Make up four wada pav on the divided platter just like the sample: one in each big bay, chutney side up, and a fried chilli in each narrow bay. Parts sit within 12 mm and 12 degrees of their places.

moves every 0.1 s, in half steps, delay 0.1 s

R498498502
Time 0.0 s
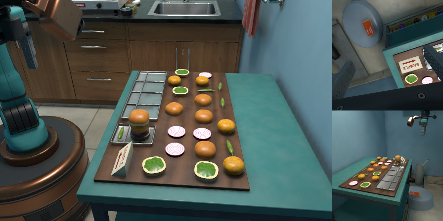C534 R418564376500600500522500598110

B503497501
B510489505
B521478510
B531468514
B539460517
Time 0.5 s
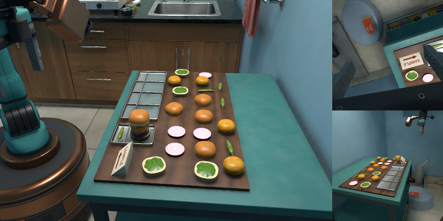C534 R424564371500600500520500598110

B544455519
B545454520
B543456520
B538461518
B530469514
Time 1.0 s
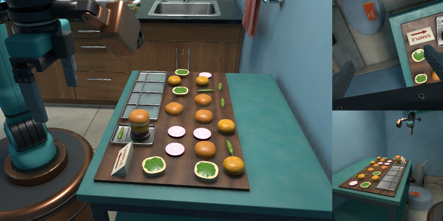C534 R450564353500600500514500599110

B520480509
B509491504
hold
hold
hold
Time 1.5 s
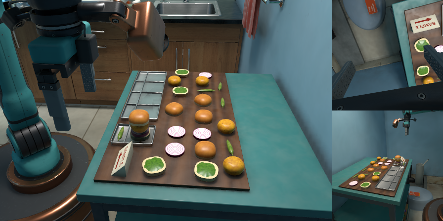C534 R458564348500600500511500599110

hold
hold
hold
R501498512
R509498525
R523498558
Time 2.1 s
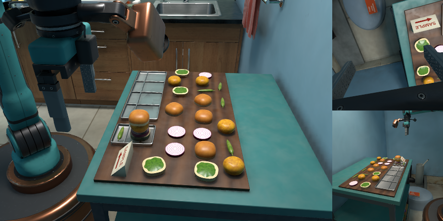C534 R458564348500600500511500599110

R536496588
R550496619
R556496634
R559498640
R561498642
